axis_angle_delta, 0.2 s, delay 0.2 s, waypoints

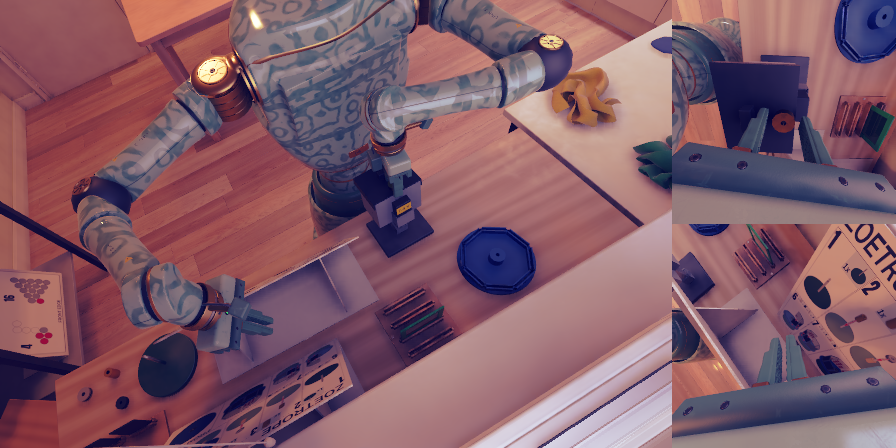R 517 -373 988, 17 38 -91, 91 -41 0, 8. L 343 -4 928, 6 0 -100, 98 -18 6, 41. Base. Camera 777 -241 1609, -52 10 -85, 45 88 -17

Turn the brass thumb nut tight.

right position: 0.0 0.0 0.0; rotation: -0.78 -0.52 0.36 0.4; gripper: 0.9
left position: -0.1 0.0 0.0; rotation: 0.07 0.03 -1.00 2.9; gripper: 0.0
base: 0.0 0.0 0.0
